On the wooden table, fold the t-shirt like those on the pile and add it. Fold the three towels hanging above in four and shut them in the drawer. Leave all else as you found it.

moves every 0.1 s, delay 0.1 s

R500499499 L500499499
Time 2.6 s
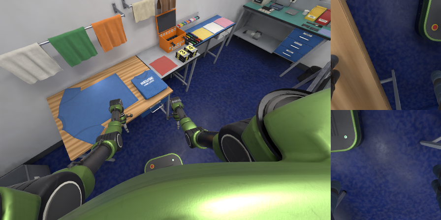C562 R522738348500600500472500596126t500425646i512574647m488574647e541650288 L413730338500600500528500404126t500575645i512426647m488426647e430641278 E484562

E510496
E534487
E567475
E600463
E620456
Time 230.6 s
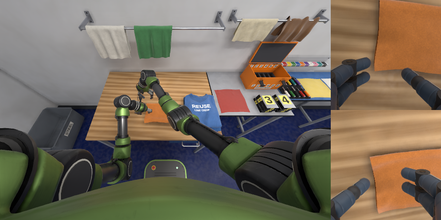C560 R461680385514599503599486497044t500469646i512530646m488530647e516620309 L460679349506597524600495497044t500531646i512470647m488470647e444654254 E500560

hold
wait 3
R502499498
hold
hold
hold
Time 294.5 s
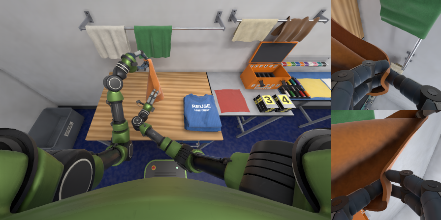C560 R482641368546446570500421439000t500494641i512508644m488508643e526648267 L472597388561535571500410544000t500503641i512496643m488493644e442650275 E500560

hold
hold
hold
hold
hold
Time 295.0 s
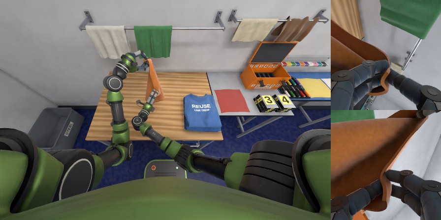C560 R482641368546446570500421439000t500494641i512508644m488508643e526648267 L472597388561535571500410544000t500503641i512496643m488493644e442650275 E500560

hold
hold
hold
hold
hold
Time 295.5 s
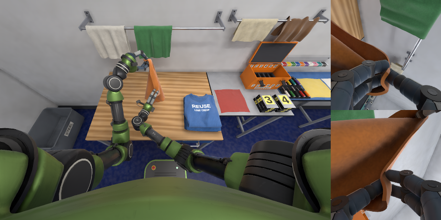C560 R482641368546446570500421439000t500494641i512508644m488508643e526648267 L472597388561535571500410544000t500503641i512496643m488493644e442650275 E500560

hold
hold
hold
hold
hold
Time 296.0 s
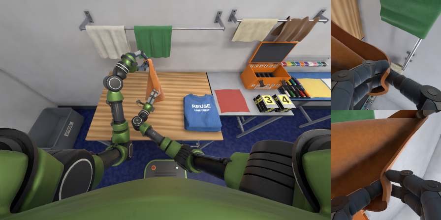C560 R482641368546446570500421439000t500494641i512508644m488508643e526648267 L472597388561535571500410544000t500503641i512496643m488493644e442650275 E500560

hold
hold
hold
hold
hold
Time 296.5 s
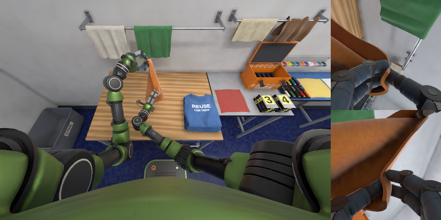C560 R482641368546446570500421439000t500494641i512508644m488508643e526648267 L472597388561535571500410544000t500503641i512496643m488493644e442650275 E500560

hold
hold
hold
hold
hold
hold
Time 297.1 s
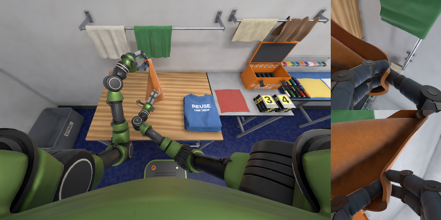C560 R482641368546446570500421439000t500494641i512508644m488508643e526648267 L472597388561535571500410544000t500503641i512496643m488493644e442650275 E500560

hold
hold
R504498498498498499500 L500499498
R507495497496495497500 L499499497
R512491496492491495500 L498500495
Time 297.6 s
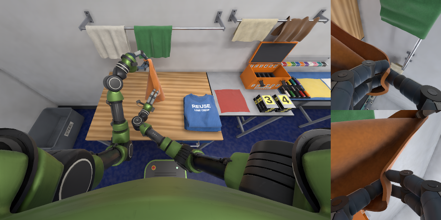C560 R482641368546446571500421439000t500494641i512508644m488508643e526648267 L472597388561535571500410544000t500503641i512496643m488493644e442650275 E500560

R516487495489488493500 L497500493
R519484494487486492500 L496501491500499499500
R521482494487485492500 L495502490
R521480494487484491500m500481491 L494502490
R522479495487484491500 L493502490
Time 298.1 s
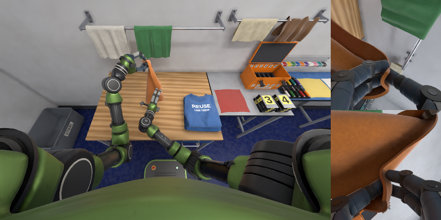C560 R487637367530454583501413451000t500495640i512507644m488508643e539653259 L471598386561534571499410544000t500503641i512496643m488493644e442651273 E500560

R522478496488483492500 L493502489
R523478497489482493500i500480490 L492502489500499500500
R525478498490481494500 L492503488500499501500
R526477498491481494500 L492503487
R527476498491480494500 L491502487500499501500
